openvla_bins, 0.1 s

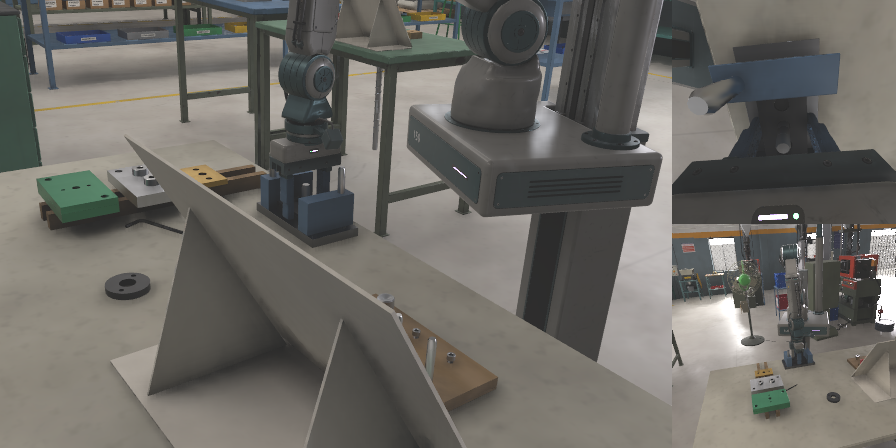R -52 -28 1167, -3 92 40, -82 21 -53, 56. Base. Camera 1294, 3 -91 -40

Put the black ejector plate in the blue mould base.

128 128 128 128 128 128 162 128 128 128
